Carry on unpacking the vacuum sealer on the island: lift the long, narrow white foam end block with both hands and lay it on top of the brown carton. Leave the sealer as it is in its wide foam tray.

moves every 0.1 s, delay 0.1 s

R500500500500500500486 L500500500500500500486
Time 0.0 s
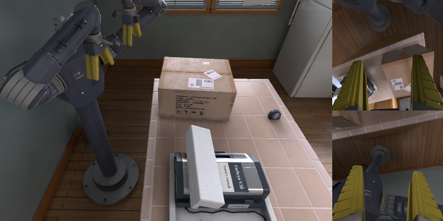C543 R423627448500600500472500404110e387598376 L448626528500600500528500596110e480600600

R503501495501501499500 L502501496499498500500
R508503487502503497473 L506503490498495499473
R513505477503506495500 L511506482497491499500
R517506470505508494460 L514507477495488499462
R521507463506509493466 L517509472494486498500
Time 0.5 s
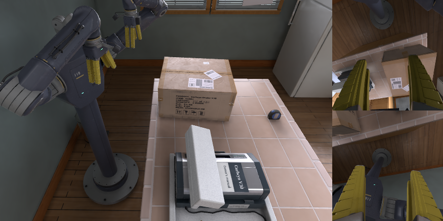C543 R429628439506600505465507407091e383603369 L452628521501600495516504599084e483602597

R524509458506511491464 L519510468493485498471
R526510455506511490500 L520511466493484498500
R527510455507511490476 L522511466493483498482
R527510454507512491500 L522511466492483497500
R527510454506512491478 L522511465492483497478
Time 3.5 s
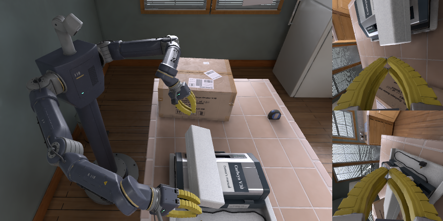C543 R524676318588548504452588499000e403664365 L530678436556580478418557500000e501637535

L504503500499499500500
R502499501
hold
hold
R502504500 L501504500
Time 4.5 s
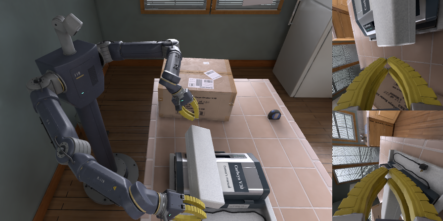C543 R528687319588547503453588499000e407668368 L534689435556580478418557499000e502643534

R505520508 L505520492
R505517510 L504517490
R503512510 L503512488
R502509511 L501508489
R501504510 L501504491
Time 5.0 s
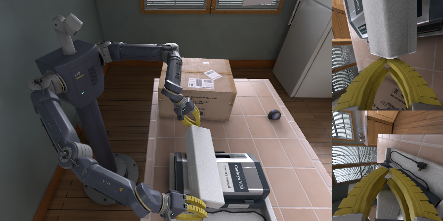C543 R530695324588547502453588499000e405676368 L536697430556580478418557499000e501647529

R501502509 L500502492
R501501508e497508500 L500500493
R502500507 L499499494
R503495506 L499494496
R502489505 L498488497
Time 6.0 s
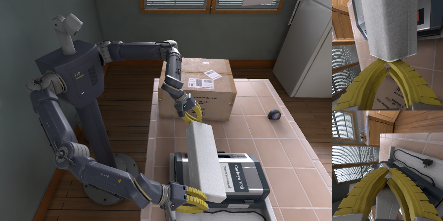C543 R530683326588547502453588499000e404671366 L536685428556580478418557499000e499639527

hold
R501498501 L500498499
hold
L500499500
R500492502 L499492501
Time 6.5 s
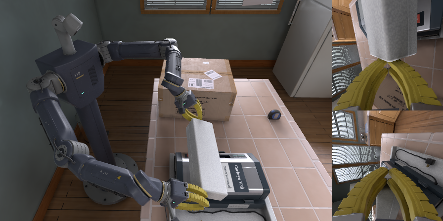C543 R530681326588547503453588499000e404670366 L536683428556580478418557499000e499638527

R500481504 L500481504
R500472513 L501472513
R501469525 L502469525
R502473537500501500500 L504473537
R503480548 L505480547500501500500
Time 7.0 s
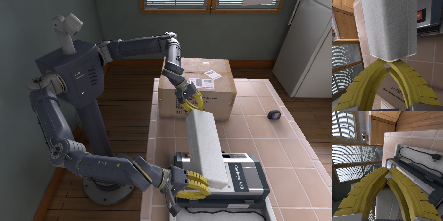C543 R531668336588547501453588500000e401666363 L537670437556580478418558499000e500629537

R503487554 L506487553
R503493556e497507498 L506493555e507500554
R503497555501500500500 L506497555
R504499556 L506500556501501501500
R503499557500500500500 L506501556
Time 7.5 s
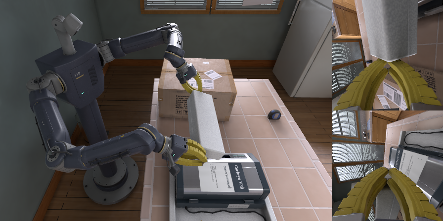C543 R532664365588547500453588501000e399668362 L539666466556580477418558501000e502629566

R503500557500500500500 L506501556500501500500
R503500556501500500500 L506501555500501500500
R503500556501501500500e515503510 L507500555500501501500
R503500556e517502513 L507500556500501501500
R503500556e519499514 L507501556500501500500
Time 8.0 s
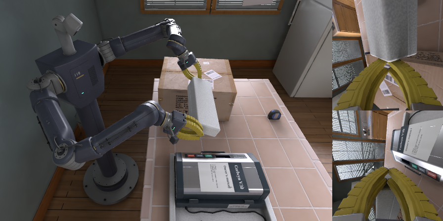C543 R532664395588547499453588502000e405669367 L542666496555580476418558502000e497632595

R503500556500500500500e521497516 L506501556500501500500
R502500556500501500500e522496518 L506501555
R503500556e524495520 L506501555500501500500
R503500557500501501500e523485520 L507501555500502501500
R503500557e521471519 L507500556
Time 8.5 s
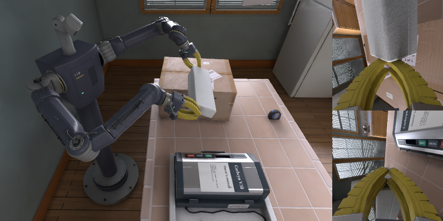C543 R533664425588547497453588503000e417666376 L544666526555580475418558504000e486639620

R503499557e520460520 L506500556500501500500
R503500556500500500500e520456523 L505500555
R502500556500501500500e520454528 L506500555501501500500
R502500556e521454533 L507501555
R503500556e521460538 L506501556500501500500
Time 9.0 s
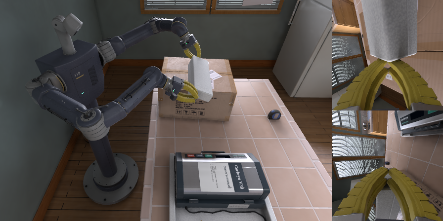C543 R533664455589546495454589503000e427643390 L547666555554580474418557506000e471646640

R503501555500500501500e520463542 L506502556
R503503555501501501500e519464546 L506504555
R502506552e517470546 L506507552500500500500
R502508546e514476544 L505509546500501500500
R502511539500500500500e510480540 L504511539
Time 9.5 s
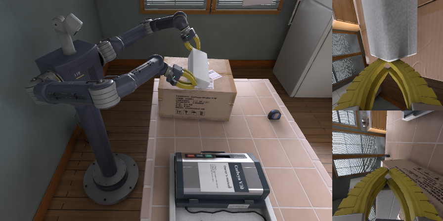C543 R534667483588547494453588504000e436626414 L550669583554580472418558507000e457654651

R502513531e509490532 L503514532
R501515523e508502522 L502515523
R501515514e507508513 L501515514
R500513507e505508507 L500513507
R500509503e503506503 L500510502
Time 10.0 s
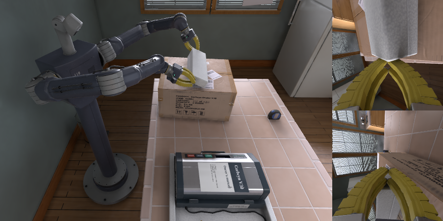C543 R535674494588547494454588504000e440626425 L550676594554580473418557507000e451658656

R500505502e502504501 L500505500
R500504502500500501500e501503501
L500502499
hold
hold
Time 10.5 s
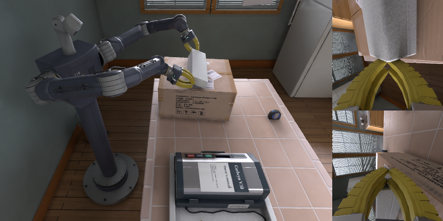C543 R535675494588547494453588505000e440627425 L550677595554580473419558507000e450658656

R500500497 L501501503
R498499491500500500540 L501500509500500500540
R496494485500500500540 L499494516500500500540
R493487481500500500540 L496487520500500500540
R488477482500500500540 L492477520500500500540
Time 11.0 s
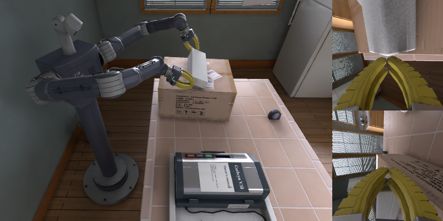C543 R533672488588547494453588504002e438625420 L550675600554580472418557507014e448659657

R483468486500500500540 L487468517500500500540
R478462492500500500540 L481462513500500500540
R475459496500500500540 L477459509501500500540
R475460499500500500540 L475460506501500500540
R476464501500500500540 L475464503500500500540
